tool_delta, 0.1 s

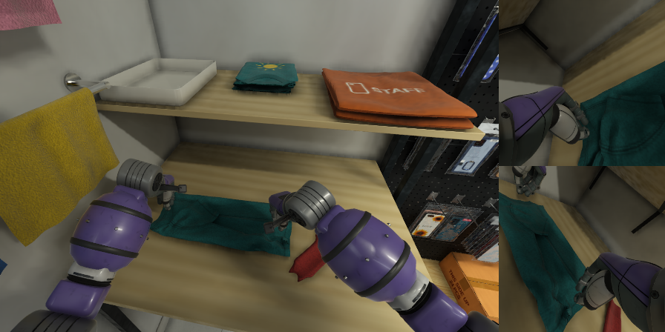R 84 496 374, 8 100 4, -29 -1 96, 4, tips 15 38 124, 21 56 125, 4 57 125, -12 57 121. L -244 495 446, -10 99 -2, 11 -1 -99, 4, tips 15 -37 124, 21 -56 125, 4 -57 125, -13 -56 121. Base. Head 10 38. Camera 1360, 0 62 79, 100 0 0

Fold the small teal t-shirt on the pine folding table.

R500501501500500497499t500500500i500500500m500500499r500500500 L499500501500500498499t500500500i500500500m500499500r500500500 B500500500
